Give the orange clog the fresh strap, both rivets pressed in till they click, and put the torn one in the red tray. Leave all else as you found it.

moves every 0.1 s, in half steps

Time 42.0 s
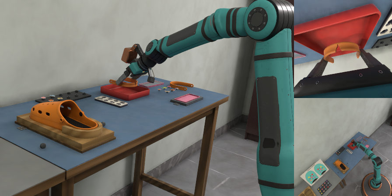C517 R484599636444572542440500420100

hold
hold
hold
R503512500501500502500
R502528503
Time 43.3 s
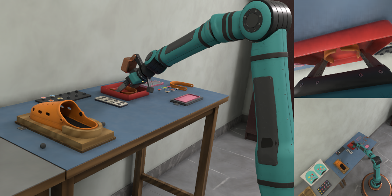C517 R484610636444571542440500420100

R500496497500500500510
hold
hold
hold
R502494499
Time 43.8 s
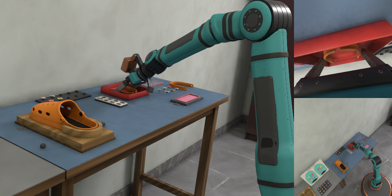C517 R484610636444571542440500420110

R502478499
R503460500500504500500
R515444506499516498500
R526438515498532497500
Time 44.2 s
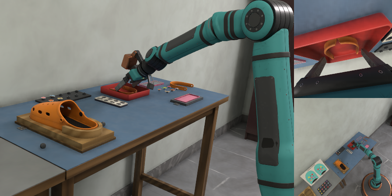C517 R484605637445571544438500422110

R539446523496544495500
R542466527496552496500
R544484529496554496500
R545494530495556496500
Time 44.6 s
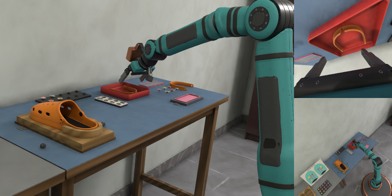C517 R491598641461574555419500442110

R548496532495558497500
R555496537493566496500
R561496543491576496500
R569498549489586496500
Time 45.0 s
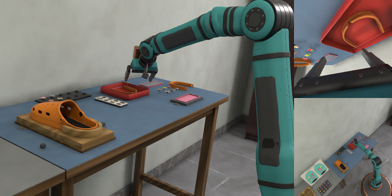C517 R500598647484577561403499476110

R581498557488598499500
R589496565486610500500
R596496569486618502500
R596498573487620505500
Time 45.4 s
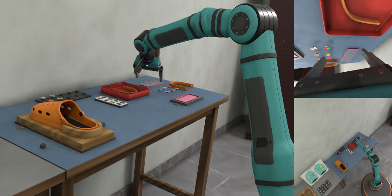C517 R514598658520582553407499537110

R598498573488620507500
R600498575487620510500
R599498575488620511500
R601500576490620513500
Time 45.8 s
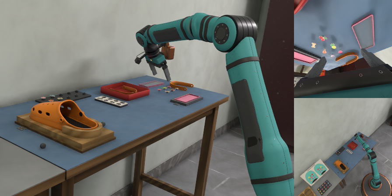C517 R531597671543587524454498589110

R602500578494618512500
R602500576498616514500
R596502570500610514500
R583508558501592512500
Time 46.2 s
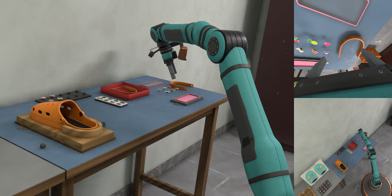C517 R548597685540591492521499598110

R556518539500562508500
R529524519500534504500
R509518505
hold
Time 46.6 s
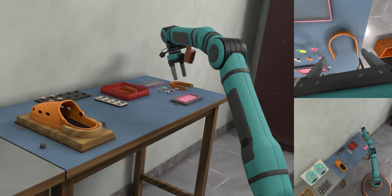C517 R555601690533593482548500588110

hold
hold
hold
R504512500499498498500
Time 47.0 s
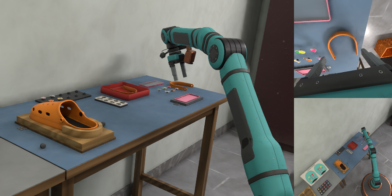C517 R556602690533593482548500587110

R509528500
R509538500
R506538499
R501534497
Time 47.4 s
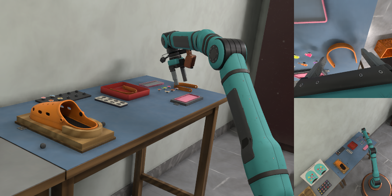C517 R557608691534592481548500588110

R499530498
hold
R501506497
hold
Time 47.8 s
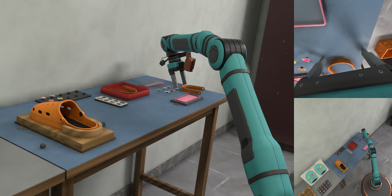C517 R557612691534592481548500588110

hold
R499480498
R502462495500498500500
R512440484499496498500
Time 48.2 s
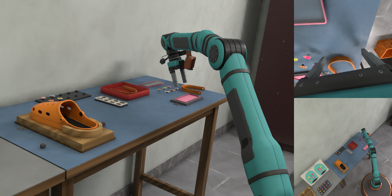C517 R557608690534592482547500588110

R526434468498492492500
R545452449495486487500
R556478435494480483500
R555494440493482486500
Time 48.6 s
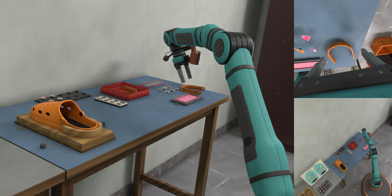C517 R565602682542589482539500592110

R542498453495486489500
R523498473
R510498487499496496500
hold
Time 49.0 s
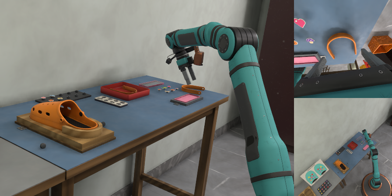C517 R569602678546587483535500594110

hold
hold
R506510493
R513524489499500498500
R513536489
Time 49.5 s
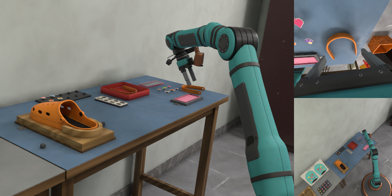C517 R570604677546587483535500594110

R510538492
R505534496
R503528497
R500516496
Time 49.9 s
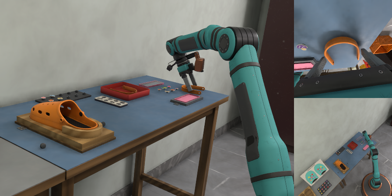C517 R571610677547586482535500594110

R499506496
hold
hold
R499496498500500500484
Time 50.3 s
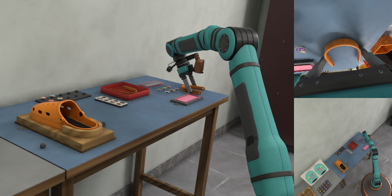C517 R571612676547587482535500594110

hold
hold
hold
R501494497
R501478497
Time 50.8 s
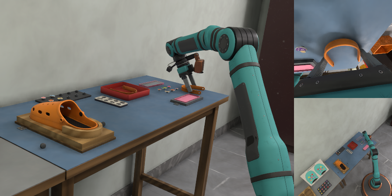C517 R571611677547586482535501594100

R499456496502498499500
R493424488502486499500
R487396475500472500500
R477376457500452500500
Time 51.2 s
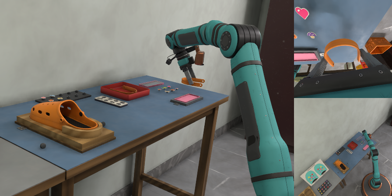C517 R570599674548586487525500597100

R469374443500440500500
R456394418502434500500
R442422398502434500500
R432456381502440500500
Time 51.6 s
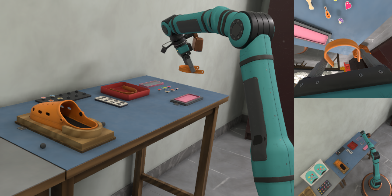C517 R562582660550586507487500599100

R427478373500446500500
R426494371500450500500
R425498369499450502500
R425498368499450502500
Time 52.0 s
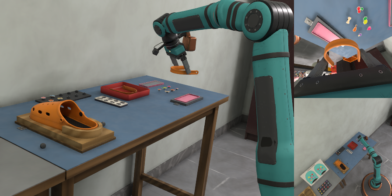C517 R549581639546586522457500590100

R426498368499450502500
R426498370499452502500
R425500371499452502500
R426500371499452502500
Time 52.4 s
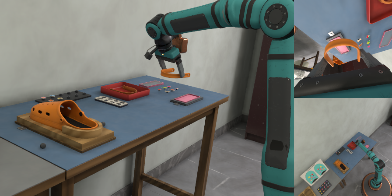C517 R536581616538586535432500574100

R427500370499450502500
R427498369499450501500
R427498370498450501500
R427498372498452501500
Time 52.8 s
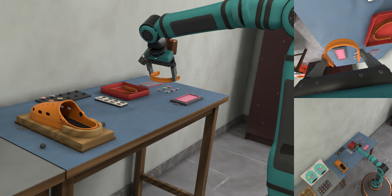C517 R523581594526586544414500550100

R427500373498452501500
R428500373499450503500
R426500373499450503500
R427498373499450503500
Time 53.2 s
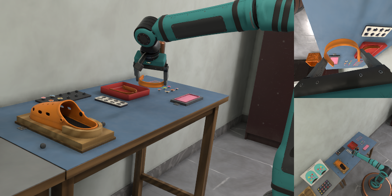C517 R510581572512586550403500523100

R426498373498452501500
R428500373498450500500
R426500374498450500500
R428500373498450502500
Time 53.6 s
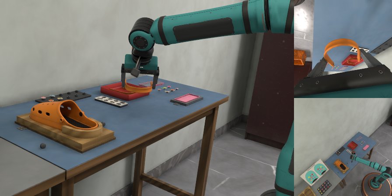C517 R498582550497586551400501493100

R426500374498452502500
R427498376498452502500
R427498375498450502500
R426498376498450501500
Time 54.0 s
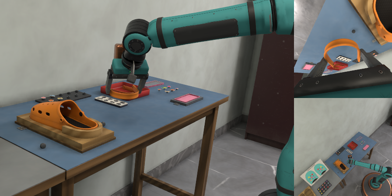C517 R485582529483586548406501465100

R425498376497450501500
R427500376497450501500
R426502377497450501500
R427504378497452501500
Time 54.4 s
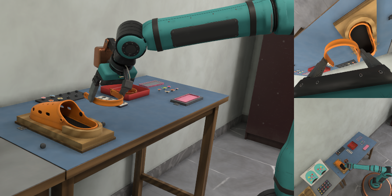C517 R472582508470586541421501439100

R430512388497454500500
R443536419497466500500
R458560454499478501500
R474564484499490501500
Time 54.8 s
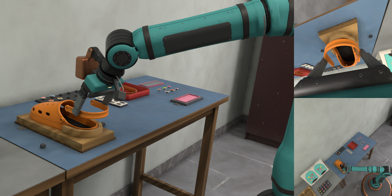C517 R463589495462586534434501425100

R486552499
R495530504
R500512503
hold
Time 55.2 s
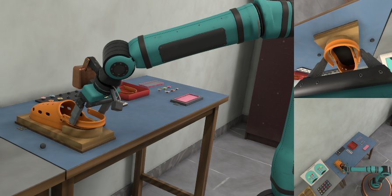C517 R461595495462586533435500424100

hold
hold
hold
R503498500
R504498502
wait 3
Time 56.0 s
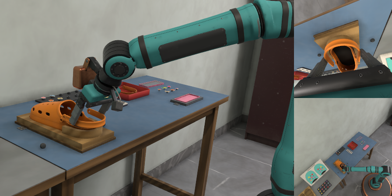C517 R462595495462586533435500424100

R501506502500498500500
R503516503500496500500
R501520504
R501516504
